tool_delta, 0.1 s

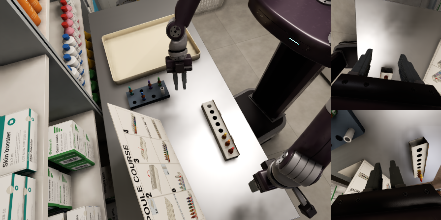R 0 665 477, 2 91 -41, 100 1 7, 21. L 242 672 99, 0 100 -1, -97 0 -25, 62. Base. Camera 794, -8 87 48, 100 9 0

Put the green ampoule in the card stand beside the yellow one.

R539465483502504505500 L500500500 B500500500
